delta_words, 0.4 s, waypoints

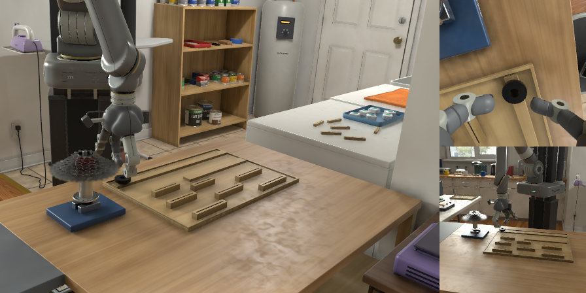R -216 475 1154, 0 100 0, -47 0 88, 47, tips 0 -36 158, 30 124 157, 0 34 160, -30 124 157. Base. Camera 529, 2 32 95, 100 -7 0

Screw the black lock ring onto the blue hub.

R left 2 down 29 away 2 open 1t500500500i500500500m500500500r500500500 B500500500
